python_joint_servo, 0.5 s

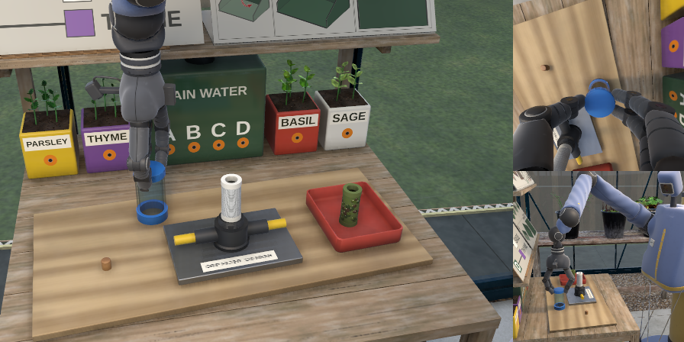R joints 125 -6 -125 83 -55 39 -155, 786 205 111, 0 1 -100, 91 -42 0, 41, tips 0 -32 176, 15 31 177, -15 32 177. Torso joints 467. Camera -59 382 648, 77 -34 -54, -39 -92 3
arm.servo_j([2.183, -0.102, -2.182, 1.441, -0.957, 0.681, -2.704])
arm.gripper.move(0.041)
arm.move_thumb(0.000, -0.032, 0.176)
arm.move_index(0.015, 0.031, 0.177)
arm.move_middle(-0.015, 0.032, 0.177)
torso.move(0.467)

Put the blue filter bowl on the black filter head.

arm.servo_j([2.230, -0.100, -2.173, 1.428, -0.978, 0.733, -2.722])
arm.gripper.move(0.026)
arm.move_thumb(0.000, -0.008, 0.168)
arm.move_index(0.015, 0.013, 0.172)
arm.move_middle(-0.015, 0.013, 0.172)
